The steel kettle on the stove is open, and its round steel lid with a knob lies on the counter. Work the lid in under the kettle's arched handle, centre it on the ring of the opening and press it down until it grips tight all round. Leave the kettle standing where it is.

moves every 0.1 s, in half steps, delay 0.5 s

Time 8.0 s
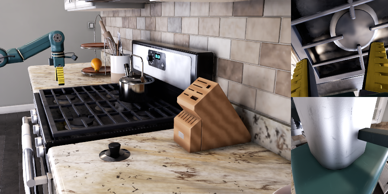C514 R388581647500600500537500407092e318546634

hold
B500497500
B500489500
B500479500
B500468500
B500458500
B501450500
B501443500
B500438500
B500434500
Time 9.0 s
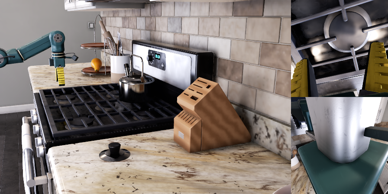C514 R391581640500600500537500407091e321546627

B501433500
B501433500
B500434499
B500438499
B501443500
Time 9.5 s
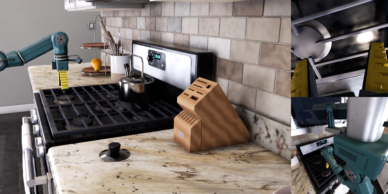C514 R402582611500600500537500407091e332546598

B501450500
B500458500
B500467500
B500477500
B500488500
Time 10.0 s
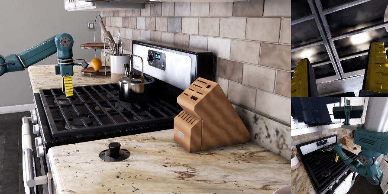C514 R416581579500600500537500407091e345546566

hold
hold
hold
hold
hold
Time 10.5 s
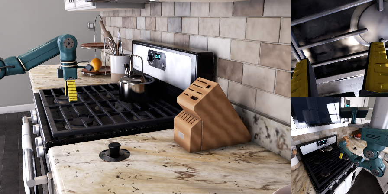C514 R422581563500600500537500407091e351546551

R508500482500502496489
R518502463501506490500
R528504439502510487500
R538504424502512483500
R545504411502512478500
R545504407501514477500
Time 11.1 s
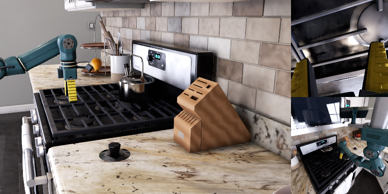C514 R422581564500600500537500407091e351547551

R545504407501516477500
R547504408501516477500
R546504406501514477500
R546504406501514477500
R546502406501516477500
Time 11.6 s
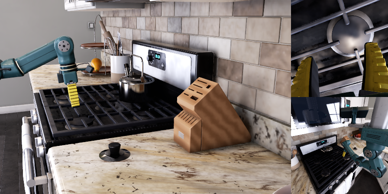C514 R431583545515599502527498404081e351549546

R546502406500516475500
R546504406500516475500
R546504406503514476500
R546502406503514476500
R546502406501516477500
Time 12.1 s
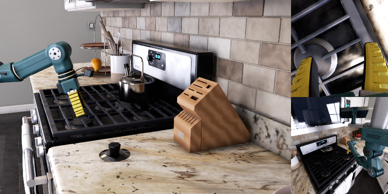C514 R443584520535594501513496401081e355550541

R545502411501516477500
R542502415502514478500
R535502426501512481500
R529502441499510485500
R522502456499508489500
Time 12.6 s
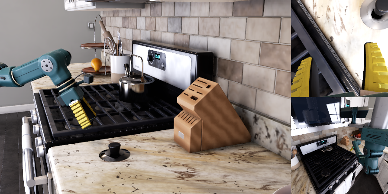C514 R455585494553585497498497400081e362551533

R517500468500506491500
R509498484
hold
hold
R503500501
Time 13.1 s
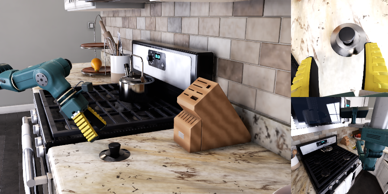C514 R465586475565575491487500401081e368550525

hold
hold
R508508498
R517516498
R529526495
